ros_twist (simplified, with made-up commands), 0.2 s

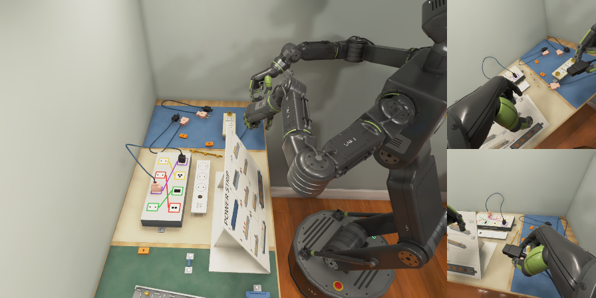R 511 190 1039, -34 51 -79, 83 56 0, 10, tips 19 30 124, 15 64 125, 6 45 63, -10 43 56, -22 42 51. L 389 338 1062, 5 -19 -98, -85 -52 6, 34, tips 15 -13 124, 15 -81 125, 6 -44 74, -9 -41 66, -21 -39 59. Base. Camera -123 1023 1768, 51 -51 -70, -71 -71 1

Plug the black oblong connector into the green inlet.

right_twist: {linear: {x: -0.054, y: 0.055, z: 0.244}, angular: {x: -0.04, y: -0.04, z: 0.03}}
right_gripper: {position: 0.000}
right_thumb: {thumb_x: 0.000, thumb_y: 0.000, thumb_z: 0.000}
right_index: {index_x: 0.000, index_y: 0.000, index_z: 0.000}
right_middle: {middle_x: 0.000, middle_y: 0.000, middle_z: 0.000}
right_ring: {ring_x: 0.000, ring_y: 0.000, ring_z: 0.000}
right_little: {little_x: 0.000, little_y: 0.000, little_z: 0.000}
left_twist: {linear: {x: 0.077, y: -0.072, z: -0.111}, angular: {x: -0.60, y: -0.50, z: 0.38}}
left_gripper: {position: 0.035}
left_thumb: {thumb_x: 0.000, thumb_y: 0.000, thumb_z: 0.000}
left_index: {index_x: 0.000, index_y: 0.000, index_z: 0.000}
left_middle: {middle_x: 0.000, middle_y: 0.000, middle_z: 0.000}
left_ring: {ring_x: 0.000, ring_y: 0.000, ring_z: 0.000}
left_little: {little_x: 0.000, little_y: 0.000, little_z: 0.000}
cmd_vel: {linear: {x: 0.000, y: 0.000}, angular: {z: 0.00}}
